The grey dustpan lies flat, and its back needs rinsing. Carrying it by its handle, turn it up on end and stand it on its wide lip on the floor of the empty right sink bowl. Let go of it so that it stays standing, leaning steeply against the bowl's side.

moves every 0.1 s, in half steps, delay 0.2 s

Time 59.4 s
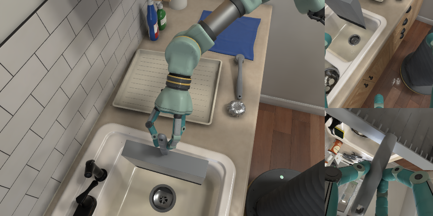C557 R492637307477569432596503470013t500478646i505510641m494510641e563567376 L571620226473564572579473554142t500582647i571459647m429459647e635630164

R498616499
R500606500499502502500
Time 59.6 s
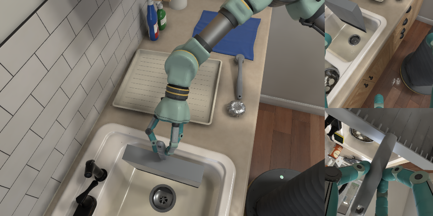C557 R491646307476569432595502469013t500478646i505510641m495510641e560573376 L571620226473564572579473554142t500582647i571459647m429459647e635630164

R502590501
R504570501
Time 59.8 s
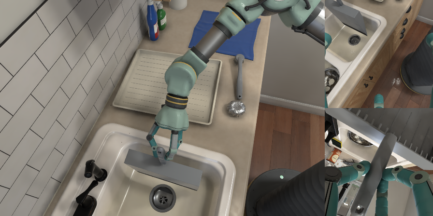C557 R491656307476569432595502469013t500478646i505510641m495510641e557579376 L571620226473564572579473554142t500582647i571459647m429459647e635630164

R506550502
R509530513495500503500
